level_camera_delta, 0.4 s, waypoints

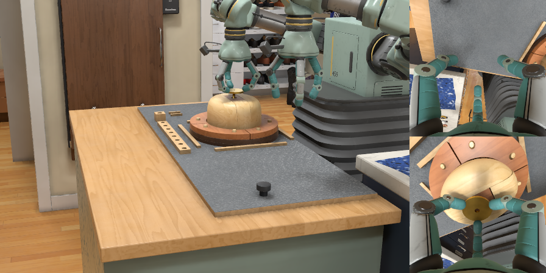R 85 338 1645, 0 100 1, 69 0 72, 47, tips 0 -32 133, 27 15 133, -27 16 133. L 210 280 1306, 0 100 0, -85 0 52, 82, tips 0 49 146, 42 -24 147, -43 -25 146. Base. Camera 479, 0 28 96, 100 0 0

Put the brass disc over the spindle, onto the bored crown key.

R500510500500500500485t500505498i495496498m506496497 L500500500500500500501t500501500i499500500m500500500 B500500500
